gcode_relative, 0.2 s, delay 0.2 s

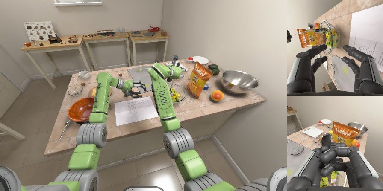R 696 -231 282, 64 -67 -37, -69 -72 11, 0, tips 20 17 123, 18 -15 90, -18 -20 92, -18 11 119. L 659 11 149, 18 -83 -53, -11 52 -85, 42, tips 19 29 147, 18 -29 147, -18 -29 147, -18 29 147. Base. Head 0 45. Camera 116 1 650, 71 0 -71, 0 -100 0

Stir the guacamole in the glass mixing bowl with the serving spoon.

T1 G91 G1 X-0.4 Y-0.6 Z-0.3 A0.3 B-0.2 C0.0 S0.0
T1 M100 (index) 0.0 1.5 2.2
T1 M100 (middle) 0.0 2.9 6.2
T2 G91 G1 X-0.4 Y-0.4 Z0.3 A0.0 B0.0 C0.0 S41.5
